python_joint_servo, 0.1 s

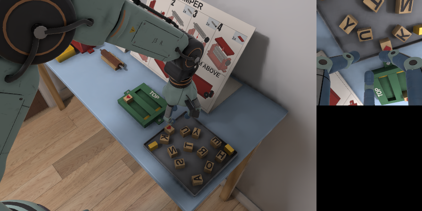R joints 3 27 97 1 47 -132, 498 -22 62, 0 1 -100, -63 78 0, 38, tips 0 -27 146, 23 14 146, -23 13 146. Torso joints 250. Base. Camera 158 -330 687, 40 47 -79, 74 -67 -3
arm.servo_j([0.046, 0.474, 1.693, 0.019, 0.815, -2.309])
arm.gripper.move(0.038)
arm.move_thumb(0.000, -0.027, 0.146)
arm.move_index(0.023, 0.014, 0.146)
arm.move_middle(-0.023, 0.013, 0.146)
torso.move(0.250)
base.move(0.000, 0.000, 0.000)

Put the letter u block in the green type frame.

arm.servo_j([0.087, 0.468, 1.704, 0.015, 0.811, -2.496])
arm.move_thumb(0.000, -0.026, 0.146)
